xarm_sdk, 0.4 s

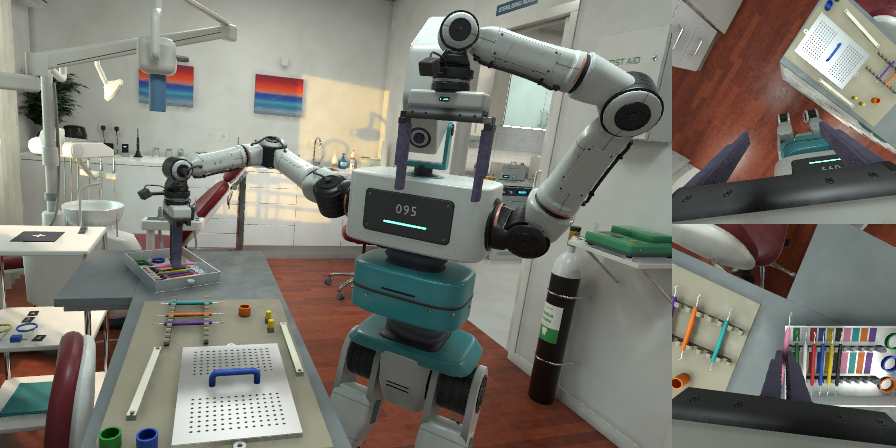R 234 -617 83, 1 0 -100, -48 -88 -1, 7. L 287 103 400, 0 0 -100, 0 -100 0, 128. Base. Camera 1075 347 497, -85 -48 -21, -50 86 9
right.set_servo_cartesian([234.4, -617.2, 83.5, -179.7, -0.4, -28.6])
right.set_gripper_position(49)
left.set_servo_cartesian([286.8, 103.4, 399.8, 179.9, 0.0, 0.0])
left.set_gripper_position(850)
base.move(0.0, 0.0, 0.0)

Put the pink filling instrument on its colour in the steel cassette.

right.set_servo_cartesian([175.7, -696.9, 83.2, -180.3, -0.3, -23.4])
right.set_gripper_position(3)
left.set_servo_cartesian([286.9, 103.3, 399.8, 180.0, 0.0, 0.0])
